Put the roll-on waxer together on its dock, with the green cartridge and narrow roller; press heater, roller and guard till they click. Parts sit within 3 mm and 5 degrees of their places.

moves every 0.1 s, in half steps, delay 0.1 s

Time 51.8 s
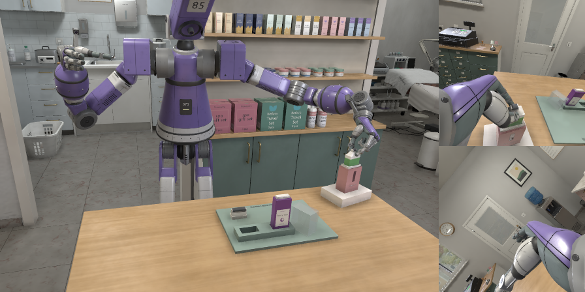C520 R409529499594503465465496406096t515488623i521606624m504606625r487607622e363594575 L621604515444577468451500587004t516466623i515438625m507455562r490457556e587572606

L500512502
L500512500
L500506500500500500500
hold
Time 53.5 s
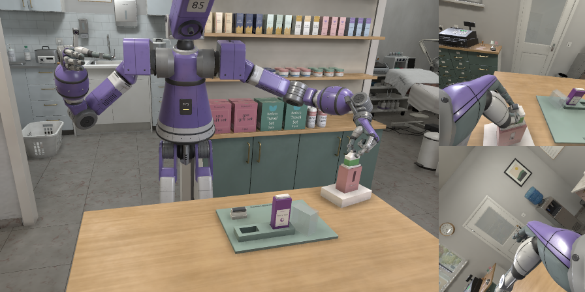C520 R409529499594503465465496406096t515488623i521606624m504606625r487607622e363594575 L622605515444577468451501587008t517468624i515436625m507455562r490457556e587573606

Lt500502500i500498500
Lt499510500i499491500m500501504r500502504
L500502500t499518500i500484500m500501506r500502506
Lt499513500i500489500m500500506r500502507
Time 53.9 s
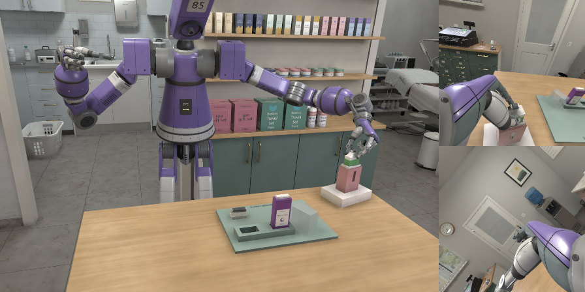C520 R409529499594503465465496406096t515488623i521606624m504606625r487607622e363594575 L621606515444577468451500587027t516481624i515423625m507456567r490459561e587573606

Lt499506500i500496500m500500506r500501505
Li500501500m500500506r500501504
Lr500500502
Li500501500
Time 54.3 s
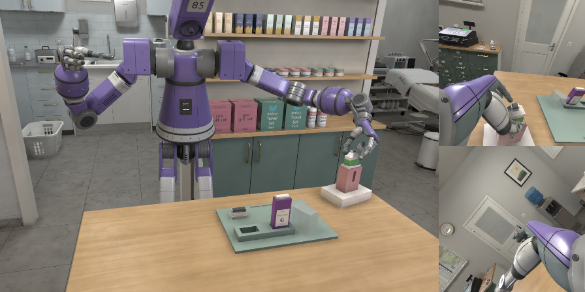C520 R409529499594503465465496406096t515488623i521606624m504606625r487607622e363594575 L621606515444577468451500587030t515484624i515423625m507456574r490460566e587573606

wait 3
L502494502
L509484506
L518472512
L528458515
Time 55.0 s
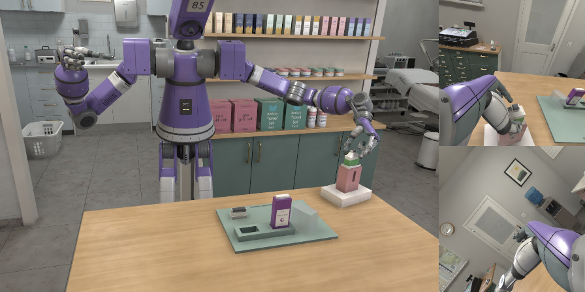C520 R409529499594503465465496406096t515488623i521606624m504606625r487607622e363594575 L623603517444577468451500587030t515484624i515423625m507456574r490460566e587571606

L531450518
L531450518
L526458515
L518470512
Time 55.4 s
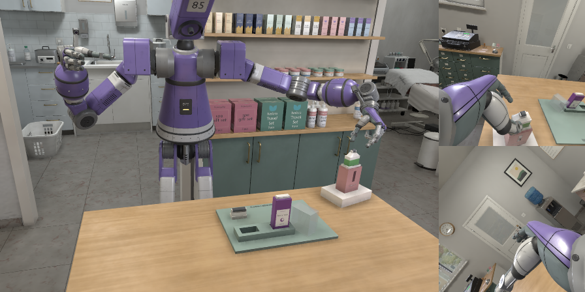C520 R409529499594503465465496406096t515488623i521606624m504606625r487607622e363594575 L629593520444577468451500587030t515484624i515423625m507456574r490460566e590565604

L511484506
hold
hold
hold
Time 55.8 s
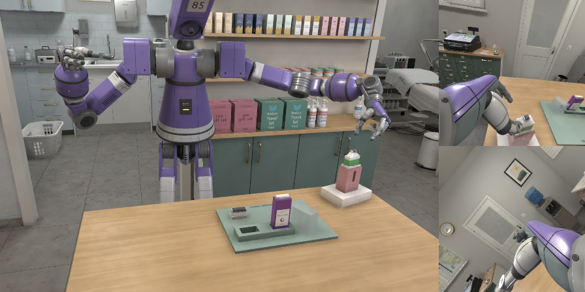C520 R409529499594503465465496406096t515488623i521606624m504606625r487607622e363594575 L631590521444577468451500587030t515484624i515423625m507456574r490460566e590563604

hold
Lt500503501i501496501m499500505
Lt500511502i503486502m499495523
Lt500520500i505478500m498477542
Lt500523498i506478498m498446543
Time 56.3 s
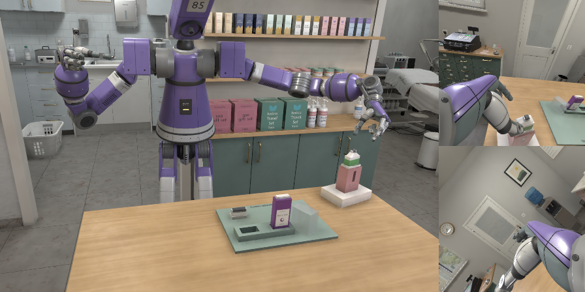C520 R409529499594503465465496406096t515488623i521606624m504606625r487607622e363594575 L631590521444577468451500587051t515495626i518408627m505451600r490460566e590563604

Lt500517497i506486497m498447525
Lm503461507
hold
hold
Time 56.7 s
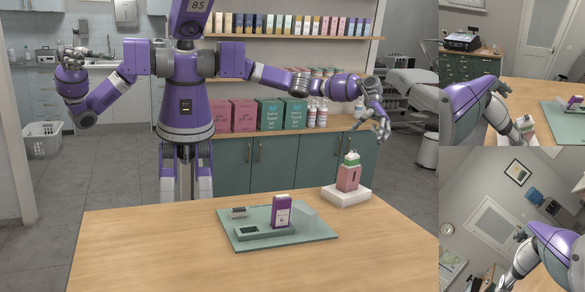C520 R409529499594503465465496406096t515488623i521606624m504606625r487607622e363594575 L631590521444577468451500587096t515512623i524394624m506394626r490460566e590563604

hold
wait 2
L492504490498498502500t500495502i500505502m500505500
L479508480
L464516465497496506500i500504501
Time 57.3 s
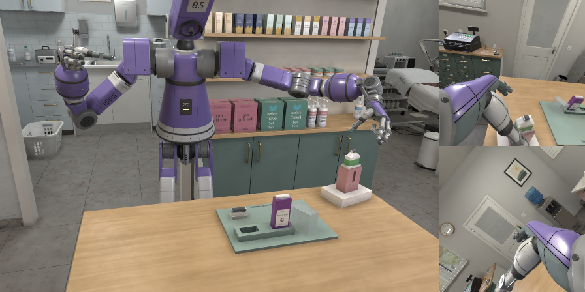C520 R409529499594503465465496406096t515488623i521606624m504606625r487607622e363594575 L630591520444576467450501587096t515510624i524397625m506396625r490460566e590565604

L454518451497494507500t500492502i500503501m500500501
L442524440495494507500t500499500i500499499m500501500
L435526433492494509500t500495501i500497499m500503500e491530496
L432530430492492509500t500487502i500503501m500508500r500500498
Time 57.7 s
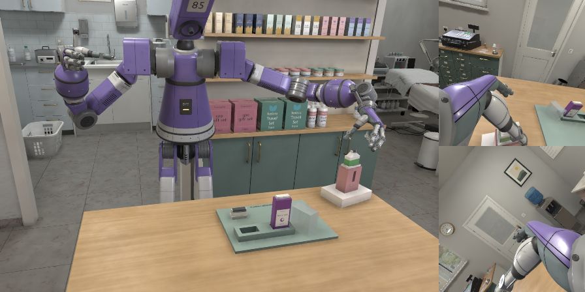C520 R409529499594503465465496406096t515488623i521606624m504606625r487607622e363594575 L619595509442572463447501585089t515504625i524402627m506399626r490460566e588571604

L432530430494492511500t501475502i499508502m500513500r500500497
L432528430492492511500t500507499i500497499m500497500r500500501
L432534430492492509500
L433538432495492507500i501493498
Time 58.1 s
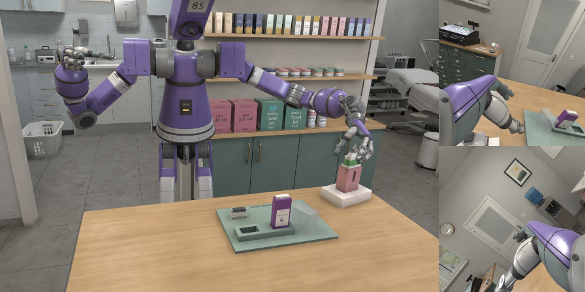C520 R409529499594503465465496406096t515488623i521606624m504606625r487607622e363594575 L603603491439565455442501581084t515501626i523402627m506401626r490460565e585578599

L435540435494492509500m500498499
L437548435494494509500
L442550440495494507500
L449550450495494505500
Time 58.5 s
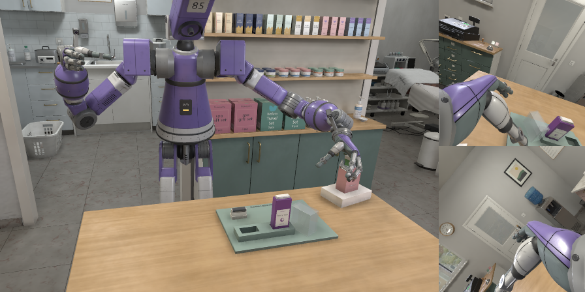C520 R409529499594503465465496406096t515488623i521606624m504606625r487607622e363594575 L591611479437560451438500579092t515507625i524399626m506399625r490460566e579586591

L458548462497496504500
L472538474498498502500
L485524483498498502500
L493512493
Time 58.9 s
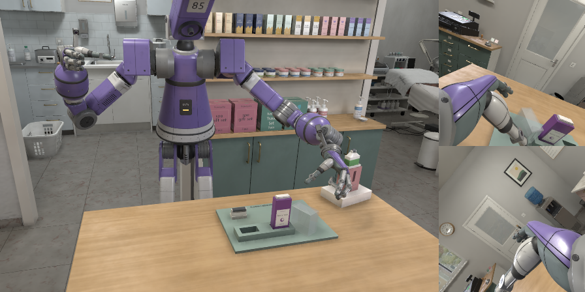C520 R409529499594503465465496406096t515488623i521606624m504606625r487607622e363594575 L583619471437558448436500577093t515507624i524399626m506399625r490460566e574591586

L498504498
hold
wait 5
L500498500
hold
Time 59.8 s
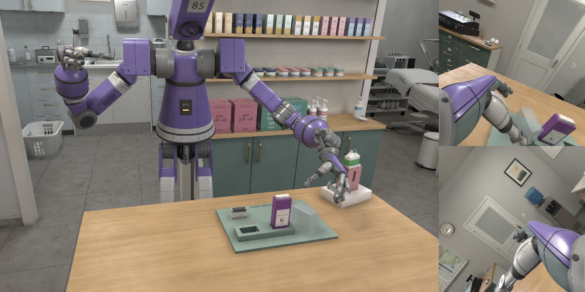C520 R409529499594503465465496406096t515488623i521606624m504606625r487607622e363595575 L582620471437557447436500577093t515507624i524399626m506399625r490460566e573592586

hold
hold
L493512495
L484524487
L474538479
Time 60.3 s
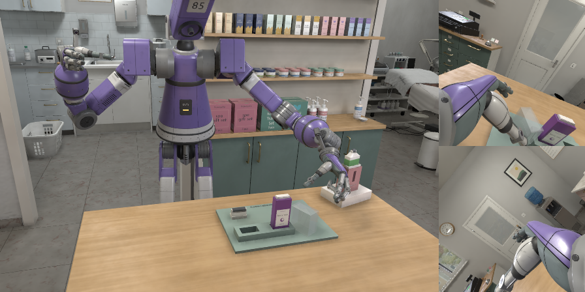C520 R409529499594503465465496406096t515488623i521606624m504606625r487607622e363595575 L581623470437557447436500577093t515507624i524399626m506399625r490460566e572593585

L469546472
L463554469
L465552471
L470544476
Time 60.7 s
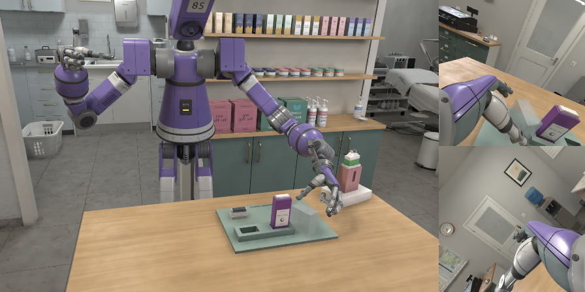C520 R409529499594503465465497406096t515488623i521606624m504606625r487607622e363594575 L574631464437557448436500577093t515507624i524399626m506399625r490460566e565597578

L474538479
L481530484
L486520487
L493510493
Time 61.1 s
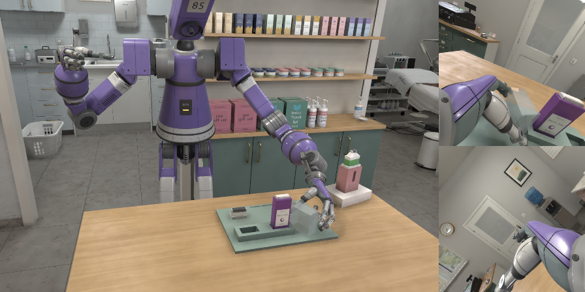C520 R409529499594503465465496406096t515488623i521606624m504606625r487607622e363594575 L570639460437557447436500577093t515507624i524399626m506399625r490460566e561599573

hold
hold
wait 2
Lt500496500i500504500m500505500
L500502500
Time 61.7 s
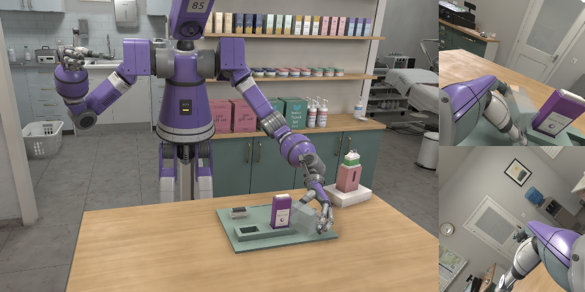C520 R409529499594503465465496406096t515488623i521606624m504606625r487607622e363595575 L569640460437557447436500577090t515506625i524401626m506401625r490460566e560599573

Lt500496500i500503500m500506501
L500500500t500496499i500503499m500505500
Lt500496500i500503500m500505500
Lt500496500i500504500m500505500
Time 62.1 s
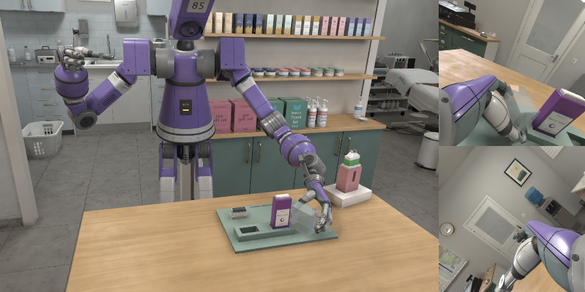C520 R409529499594503465465496406096t515488623i521606624m504606625r487607622e363595575 L569640460437557447436500577077t515500624i524406625m506409625r490460566e560599573

Lt500494500i500505500m500505500
Lt500495500m500505500
Lt500495500i500504500m500505500
Lt500501500i500505500m501500500
Lt500501500i500505500
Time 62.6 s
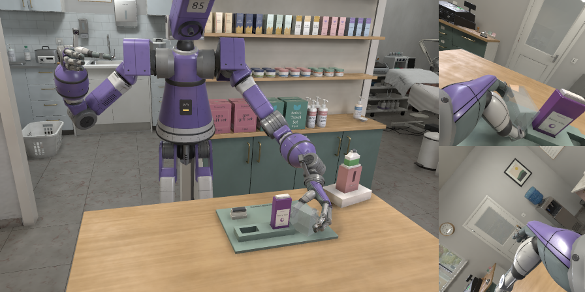C520 R409529499594503465465496406096t515488623i521606624m504606625r487607622e363595575 L569640460437557447436500577068t515496624i524413625m506413625r490460566e560599573

Li500500499
Lt500490500i500502500m500504499r500500499
Lt501482500i499505500m499508499r500500497
Lt501477499i499510501m499511499
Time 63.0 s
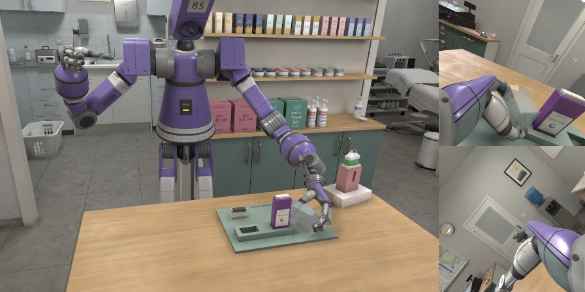C520 R409529499594503465465496406096t515488623i521606624m504606625r487607622e363595575 L569640460437557447436500577066t515494624i524413625m507413625r490460565e560599573

Lt501480499i499510500r500500497
L500492500t501479498i500512499m500512498r500500497
L500476500
L504454503502498500500r500500497
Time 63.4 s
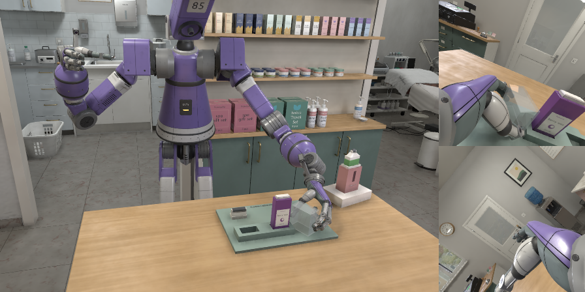C520 R409529499594503465465497406096t515488623i521606624m504606625r487607622e363595575 L569637460437557447436500577065t515494625i524414625m507414625r490459561e561599574

L506432509502496500500
L516420521500488500500i499510500r500499497
L526416533498480500500
L534428545500472502500
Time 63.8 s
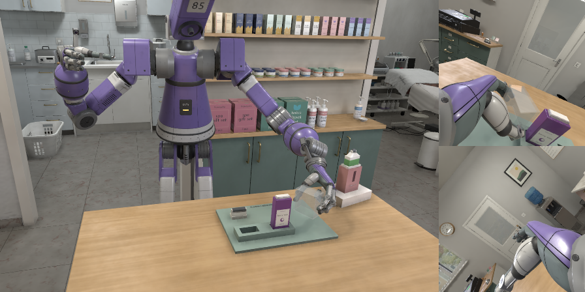C520 R409529499594503465465496406096t515488623i521606624m504606625r487607622e363595575 L573622464442558442430501571065t515494624i524414625m507414625r490459558e569596582

L539440550500466502500r500499498
L543450553500464502500
L543458553500464500500
L545460553500464500500
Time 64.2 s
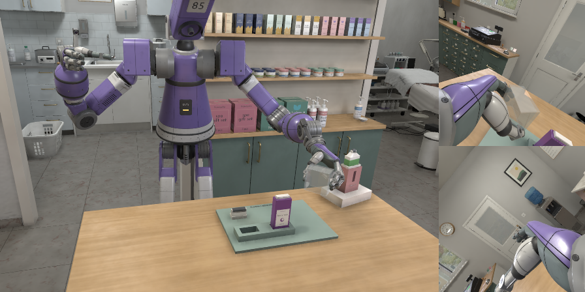C520 R409529499594503465465496406096t515488623i521606624m504606625r487607622e363595575 L583609476461558428412501548065t515494624i524414625m507414625r490458556e569599594

L545460553500462500500
L543462551500462502500
L543462553500462502500
L543462553500462500500
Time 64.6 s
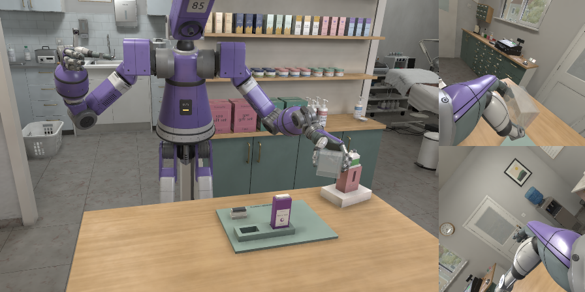C520 R409529499594503465465496406096t515488623i521606624m504606625r487607622e363595575 L592602485479557421403500525065t515494624i524414625m507414625r490458556e564603599

L541462551502462500500
L542464549502462502500
L544464549500462502500e495502495
L544466549500464500500
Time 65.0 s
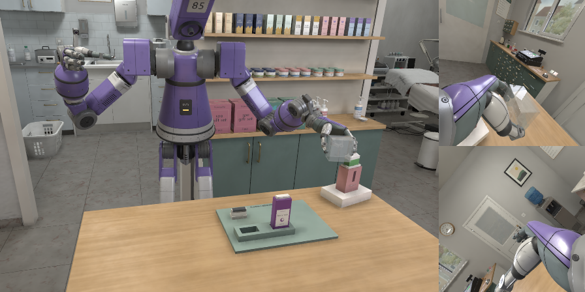C520 R409529499594503465465496406096t515488623i521606624m504606625r487607622e363594575 L602593496502557418400500498065t515494624i524414625m507414625r490458556e562605599

L541468551502464500500
L541474551502464500500
L544478549500462500500
L542490547500466500500
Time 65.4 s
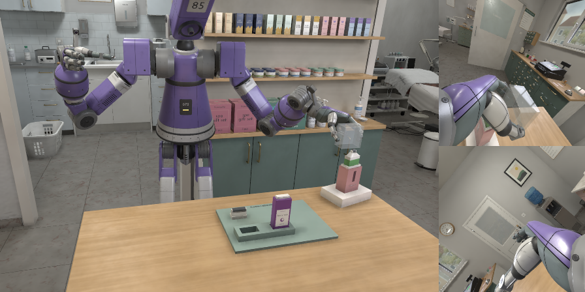C520 R409529499594503465465497406096t515488623i521606624m504606625r487607622e363594575 L614586509527557422405500468065t515494624i524414625m507414625r490458556e562605597

L539502542502468500500
L530512534502474500500e498502502
L520518522500482500500
L512516512500490500500
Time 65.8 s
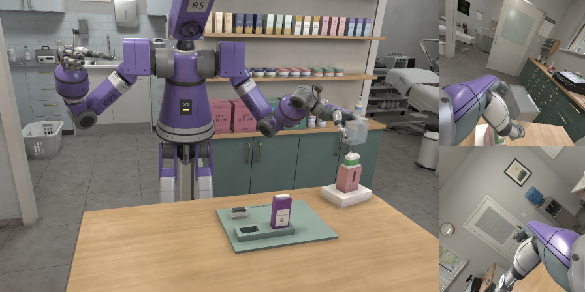C520 R409529499594503465465496406096t515488623i521606624m504606625r487607622e363594575 L620589515539557428412500453065t515494624i524414625m507414625r490458556e561606597

hold
hold
hold
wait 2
L500514500
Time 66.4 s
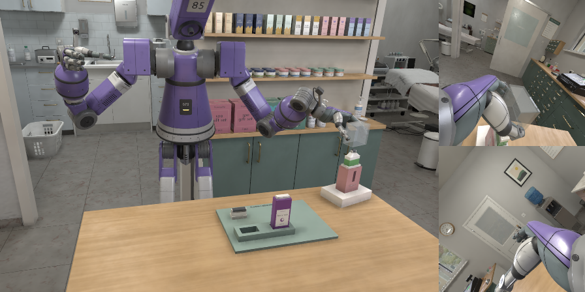C520 R409529499594503465465496406096t515488623i521606624m504606625r487607622e363594575 L620590516539557428412500452065t515494624i524414625m507414625r490458556e560606597

L500528500
L498544500499502496500
L496550501495500493500
L493550503494498489500e472518529
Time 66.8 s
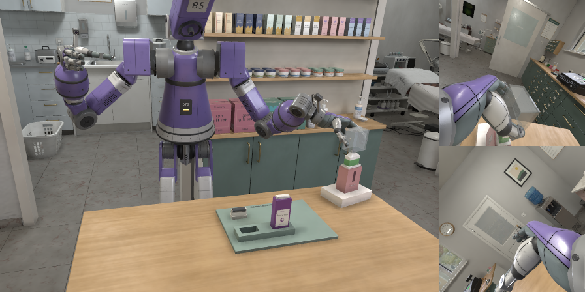C520 R409529499594503465465496406096t515488623i521606624m504606625r487607622e363594575 L620598516540556427412502452065t515494624i524414625m507414625r490458556e556609600

L491540502494498487500t500478498m500510499r500499500
L491530502494498487500
L491524502496496487500
L494520501496498489500
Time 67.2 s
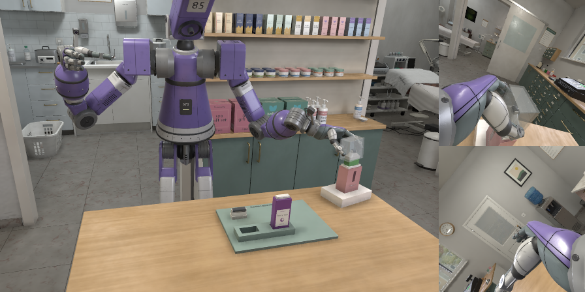C520 R409529499594503465465496406096t515488623i521606624m504606625r487607622e363594575 L618604516547549426414508451065t514494624i524414625m507414625r490457556e551612605

L494516501498498491500
L498512502
L500512500
L500510500
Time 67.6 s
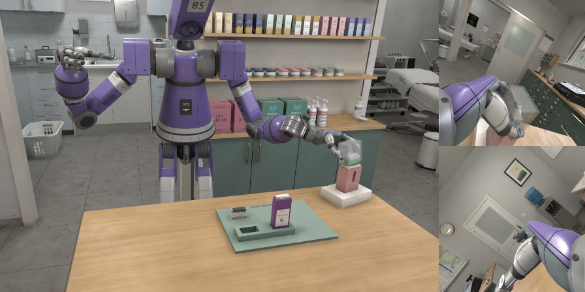C520 R409529499594503465465496406096t515488623i521606624m504606625r487607622e363594575 L618607516549546426414511450065t514493624i524414625m507414625r490457556e548613606

L502508500
L508504500
L513502498500502502500
L513500496499502506500
